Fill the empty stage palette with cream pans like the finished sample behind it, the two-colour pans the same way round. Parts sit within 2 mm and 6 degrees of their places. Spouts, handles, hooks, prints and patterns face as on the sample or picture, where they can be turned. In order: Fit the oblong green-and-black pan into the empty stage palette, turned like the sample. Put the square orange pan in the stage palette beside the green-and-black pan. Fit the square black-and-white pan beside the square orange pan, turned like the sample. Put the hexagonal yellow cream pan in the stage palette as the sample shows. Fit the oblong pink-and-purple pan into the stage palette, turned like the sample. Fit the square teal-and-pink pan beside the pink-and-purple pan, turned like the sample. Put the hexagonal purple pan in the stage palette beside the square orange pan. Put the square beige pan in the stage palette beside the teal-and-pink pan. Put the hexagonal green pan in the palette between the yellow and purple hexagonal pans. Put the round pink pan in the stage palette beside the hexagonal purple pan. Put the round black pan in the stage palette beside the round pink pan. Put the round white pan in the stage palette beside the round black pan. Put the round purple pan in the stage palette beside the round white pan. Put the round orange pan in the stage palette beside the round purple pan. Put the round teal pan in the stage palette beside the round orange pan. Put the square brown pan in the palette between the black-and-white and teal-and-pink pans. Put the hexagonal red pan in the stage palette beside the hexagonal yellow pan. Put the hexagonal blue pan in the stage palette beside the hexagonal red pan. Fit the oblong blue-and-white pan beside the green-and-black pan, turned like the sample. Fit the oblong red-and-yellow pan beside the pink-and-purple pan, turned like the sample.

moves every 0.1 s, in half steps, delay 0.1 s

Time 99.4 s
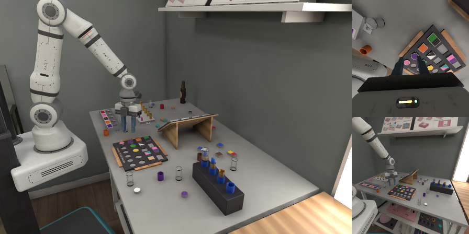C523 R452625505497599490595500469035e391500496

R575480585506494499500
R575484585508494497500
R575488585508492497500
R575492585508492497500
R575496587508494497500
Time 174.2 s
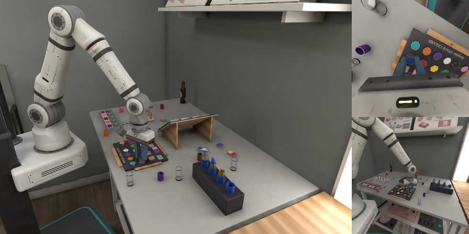C523 R468636457501600500418501558023e409507476

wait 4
R500500500
hold
hold
R500504500
R500508498
R500510498500498500500
R500510498
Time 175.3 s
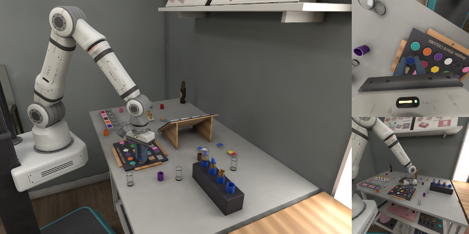C523 R468637456501600500418501557023e410508475

R500508500
R500508500
hold
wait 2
R500500500500500500510
R500500500500500500506
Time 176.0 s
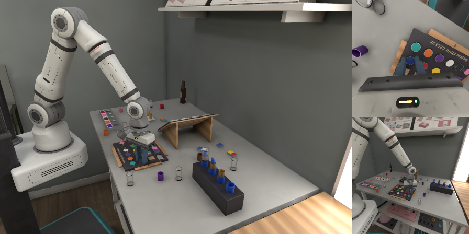C523 R468639456501600500418501557023e411509475

hold
hold
hold
hold
hold
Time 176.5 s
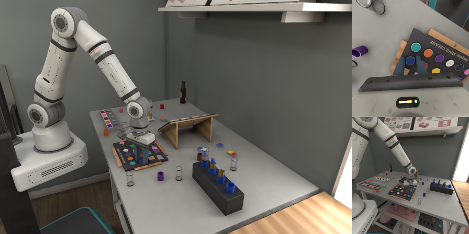C523 R468639456501600500418501557029e411509475

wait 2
R500490500
R500478500
R506472499500494500500
R515472496498484502523
R527474494496470503500
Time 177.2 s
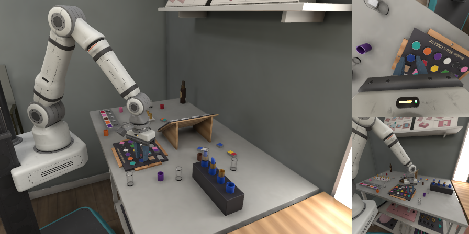C523 R469634456500600499415501553029e409507476

R537472493494458503500
R543474494492450503500
R545474494492448503500
R545478494492448501500
R545480496492446501500
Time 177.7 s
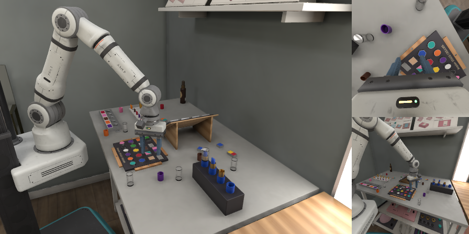C523 R480627454500600492401501512052e412509477

R545480498492446501500
R542482500492448499500
R542484502490448497500
R542486504490446497500
R542486506492446497500
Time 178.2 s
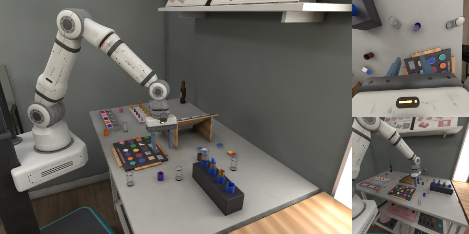C523 R491622454505599485405501468052e414510479

R540488505493448495500
R539488507493448495500
R539490509493448495500
R539490511495448493500
R537490513495446493500
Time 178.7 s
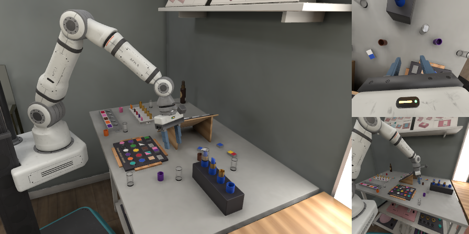C523 R502619457518597484434500425052e416511480

R534490515495446493500
R536494515495446491500
R536494517497448492500
R536494519499448492500
R536496521499446492500
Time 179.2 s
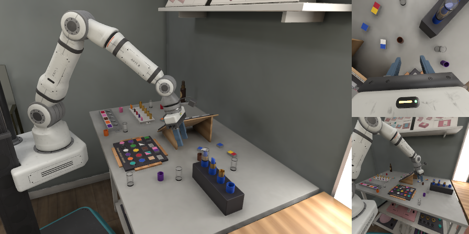C523 R511617460530595491472500404052e417511480

R534500521499446490500
R533500523499446490500
R533500525501446490500
R531504528501446492500
R531508528503446492500
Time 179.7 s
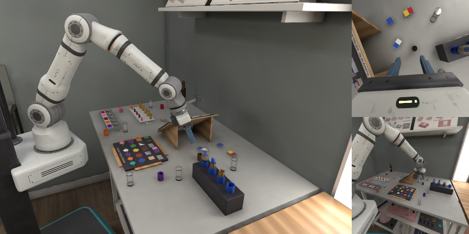C523 R520618467538592509525499403052e421514478

R530512530503446492500
R530516532503446490500
R530520534505446491500
R530524534507448493500
R528534534507448495500
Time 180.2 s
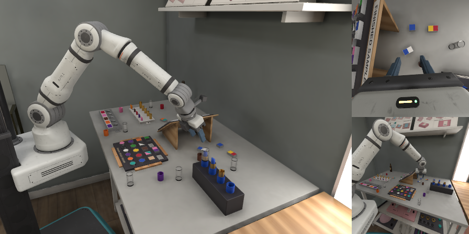C523 R528622476534589531568500426052e431522475

R524540533505452495500
R519540527505464495500
R512536518504476497500
R505528509502488498500
R500518502
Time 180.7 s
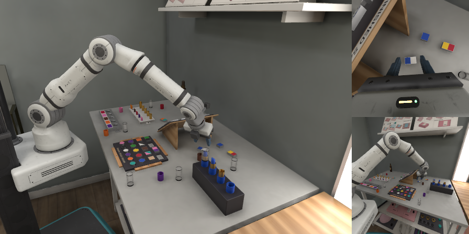C523 R533632482526587543586499449052e440532474

R500508500
hold
R500500500
hold
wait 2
R500510502
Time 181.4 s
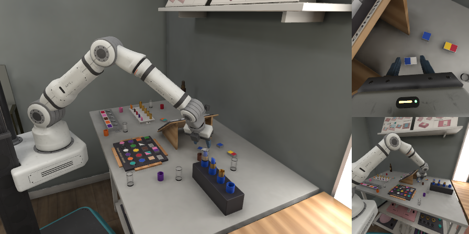C523 R533633482526587543586499449052e441532474

R499518504
R499524504
R500522502500500500482
R500516500
R500508500
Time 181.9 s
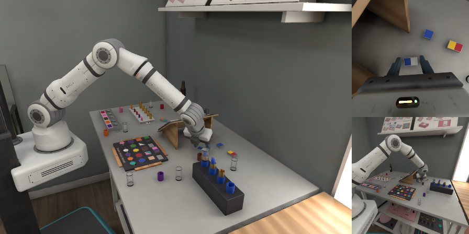C523 R533638482526587543586499449041e443535473

hold
hold
hold
R500484500
R500466500
R498450498
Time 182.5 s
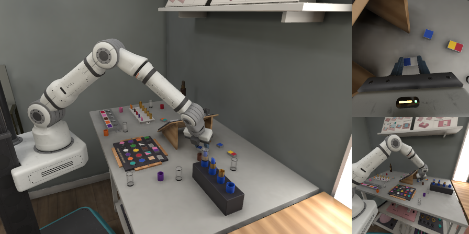C523 R533635482526587543586499449037e442533474

R493442491500502500500
R477438477500506500500
R457440460500512500500
R433452447500518500500
R419464443500522500500
